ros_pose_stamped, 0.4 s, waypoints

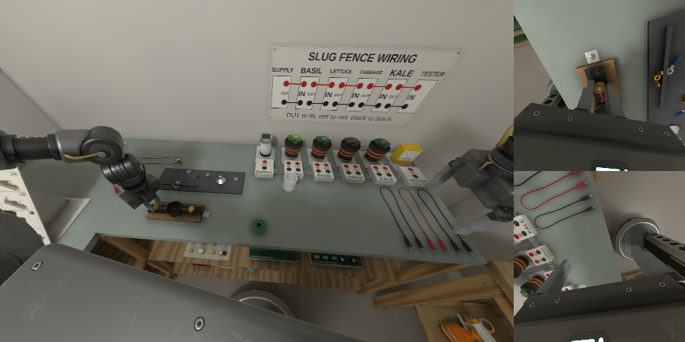R 428 -354 271, 0 0 -100, -100 -7 0, 110. L 353 470 48, 1 0 -100, 95 -31 1, 21. Base. Camera 126 19 615, 64 16 -75, 24 -97 0
right_pose: {position: {x: 0.4283, y: -0.3544, z: 0.2709}, orientation: {x: -0.731, y: 0.682, z: 0.001, w: 0.002}}
right_gripper: {position: 0.1100}
left_pose: {position: {x: 0.3525, y: 0.4703, z: 0.0477}, orientation: {x: 0.809, y: 0.587, z: 0.003, w: 0.002}}
left_gripper: {position: 0.0208}
base: {forward: 0.0000, left: 0.0000, turn_left: 0.000}

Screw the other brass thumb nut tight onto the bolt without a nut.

right_pose: {position: {x: 0.4281, y: -0.3546, z: 0.2708}, orientation: {x: -0.731, y: 0.682, z: 0.002, w: 0.001}}
left_pose: {position: {x: 0.3517, y: 0.4702, z: 0.0475}, orientation: {x: 0.992, y: 0.124, z: 0.003, w: 0.002}}
left_gripper: {position: 0.0004}
